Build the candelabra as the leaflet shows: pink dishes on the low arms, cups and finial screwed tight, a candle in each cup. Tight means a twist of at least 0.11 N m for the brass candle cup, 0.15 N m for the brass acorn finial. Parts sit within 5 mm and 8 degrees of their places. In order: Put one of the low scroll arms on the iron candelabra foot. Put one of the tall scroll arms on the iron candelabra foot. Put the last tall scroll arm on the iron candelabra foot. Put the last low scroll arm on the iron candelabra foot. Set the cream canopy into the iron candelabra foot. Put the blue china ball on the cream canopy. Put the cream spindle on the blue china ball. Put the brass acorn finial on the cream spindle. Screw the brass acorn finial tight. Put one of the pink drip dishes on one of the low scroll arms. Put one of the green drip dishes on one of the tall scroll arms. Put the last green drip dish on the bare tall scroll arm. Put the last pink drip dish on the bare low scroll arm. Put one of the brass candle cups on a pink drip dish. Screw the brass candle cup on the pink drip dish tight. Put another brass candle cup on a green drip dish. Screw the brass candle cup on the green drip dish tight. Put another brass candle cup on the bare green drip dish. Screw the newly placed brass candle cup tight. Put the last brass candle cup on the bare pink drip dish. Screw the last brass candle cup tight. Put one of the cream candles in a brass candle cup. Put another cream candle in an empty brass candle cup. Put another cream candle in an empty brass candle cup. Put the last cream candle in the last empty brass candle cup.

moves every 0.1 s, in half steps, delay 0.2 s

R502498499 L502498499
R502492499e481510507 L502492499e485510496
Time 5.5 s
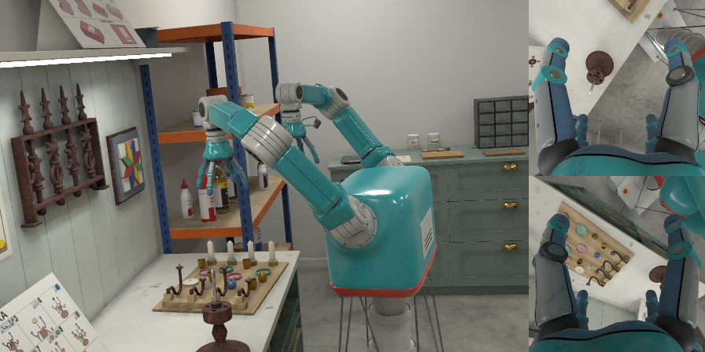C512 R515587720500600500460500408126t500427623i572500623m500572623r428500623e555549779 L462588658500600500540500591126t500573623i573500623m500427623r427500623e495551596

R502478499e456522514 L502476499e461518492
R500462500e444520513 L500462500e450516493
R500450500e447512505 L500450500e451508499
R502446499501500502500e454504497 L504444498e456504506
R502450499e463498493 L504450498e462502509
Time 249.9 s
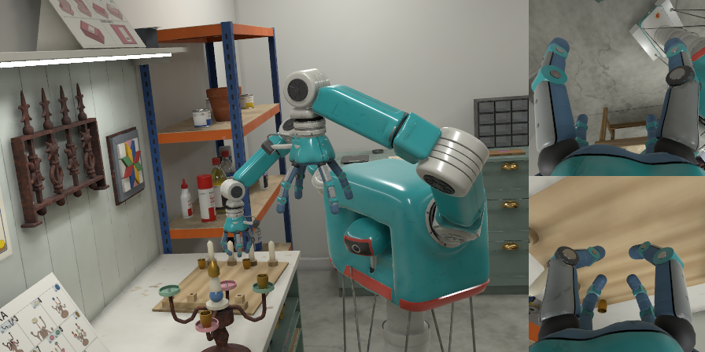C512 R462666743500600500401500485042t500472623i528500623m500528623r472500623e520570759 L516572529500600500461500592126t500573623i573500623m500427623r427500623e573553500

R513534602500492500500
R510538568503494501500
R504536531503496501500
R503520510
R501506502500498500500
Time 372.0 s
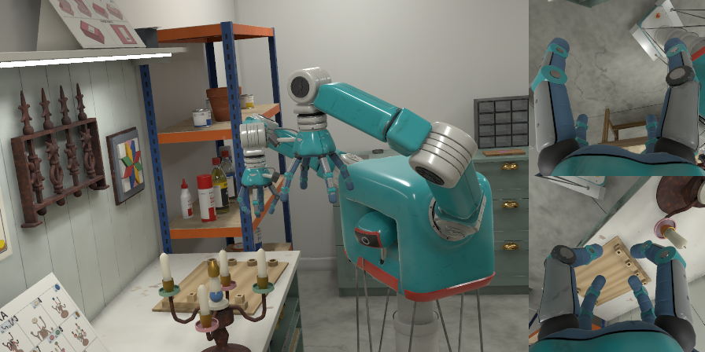C512 R485609659500600500401500514048t500469623i530500623m500531623r469500623e490561732 L519572549500600500469500595126t500573623i573500623m500427623r427500623e574553517

done
